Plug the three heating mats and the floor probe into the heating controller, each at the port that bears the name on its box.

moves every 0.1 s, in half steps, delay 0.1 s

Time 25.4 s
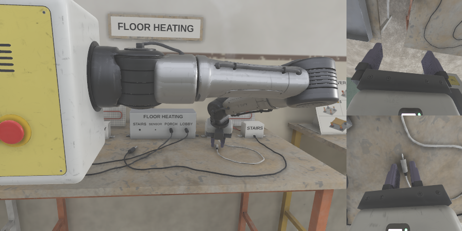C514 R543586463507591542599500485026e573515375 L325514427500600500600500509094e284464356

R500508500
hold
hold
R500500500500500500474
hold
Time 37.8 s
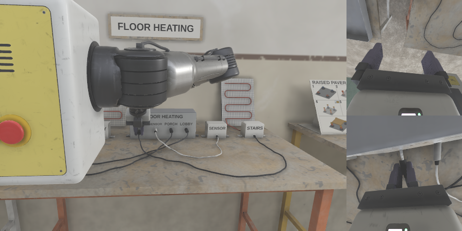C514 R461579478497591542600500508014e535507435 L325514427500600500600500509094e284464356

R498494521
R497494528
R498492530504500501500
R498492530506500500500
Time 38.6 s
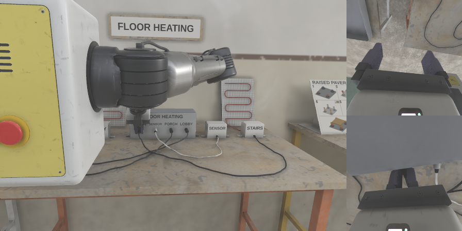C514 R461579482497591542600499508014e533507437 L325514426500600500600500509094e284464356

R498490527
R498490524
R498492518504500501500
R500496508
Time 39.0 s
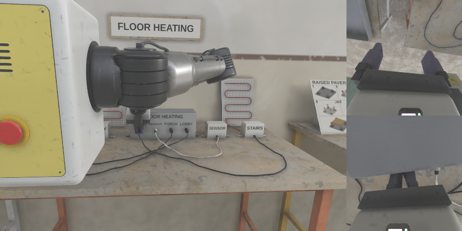C514 R461579483497591542600500508014e533507437 L325514426500600500600500509094e284464356

R500498503501500501500
R500500497500500500500
R500500494
hold
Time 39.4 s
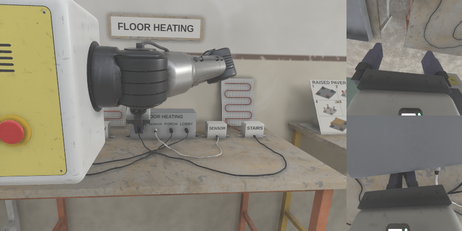C514 R461579483497591542600500508014e533507437 L325514427500600500600500509094e284464356

hold
hold
R500500494499500499512
hold
hold
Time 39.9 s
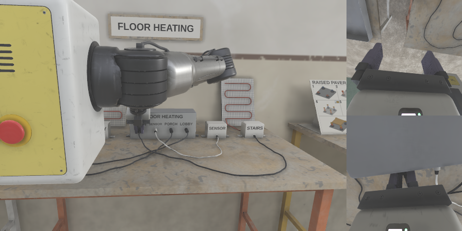C514 R461579483497591542600499508014e533507437 L325514427500600500600500509094e284464356

R500500494499500501500
hold
hold
R501500496
hold
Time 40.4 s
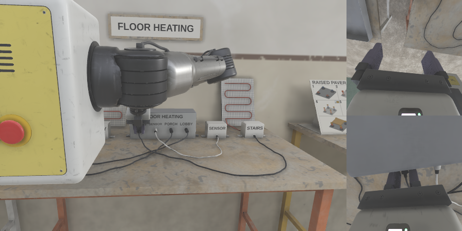C514 R460579482497591542600500508025e534507436 L325514427500600500600500509094e284464356

hold
hold
hold
R500480494500500500531
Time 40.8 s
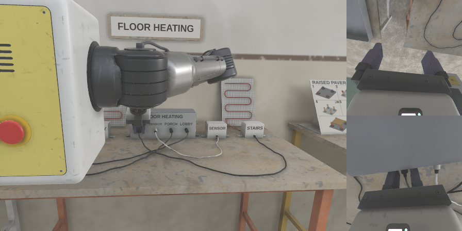C514 R461579482497591542600500508026e534507436 L325514427500600500600500509094e284464356

R500458489e507474493
R503436477e516458485
R505426465
R505422448
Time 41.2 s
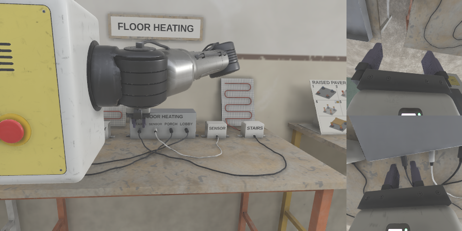C514 R461569479496591542600500508033e535503435 L325514427500600500600500509094e284464356

R505424439
R505434436
R505444439
R504456449
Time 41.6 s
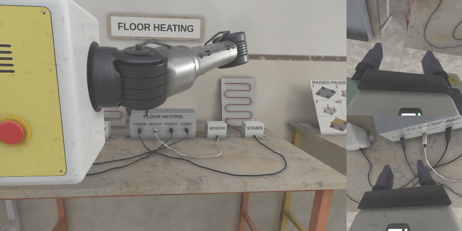C514 R462554466496591542600500508057e541495429 L325514427500600500600500509094e284464356

R503470463
R500484480
hold
hold
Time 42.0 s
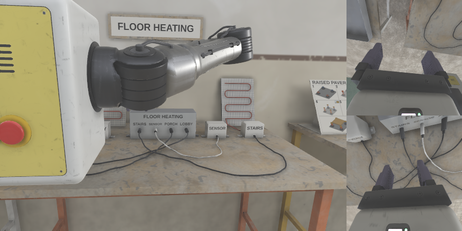C514 R462549459496591542600500508057e543492426 L325514427500600500600500509094e284464356

hold
hold
hold
hold
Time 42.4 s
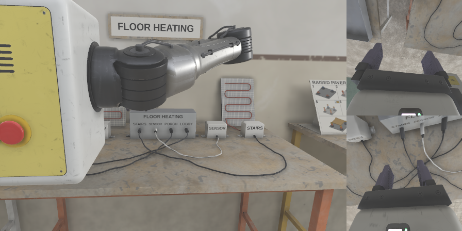C514 R462549460497591542600500508057e543492426 L325514427500600500600500509094e284464356

hold
hold
hold
hold
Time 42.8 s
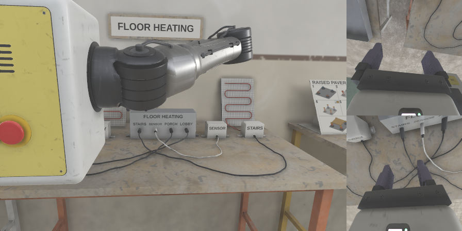C514 R462549460497591542600500508057e543492426 L325514427500600500600500509094e284464356

done
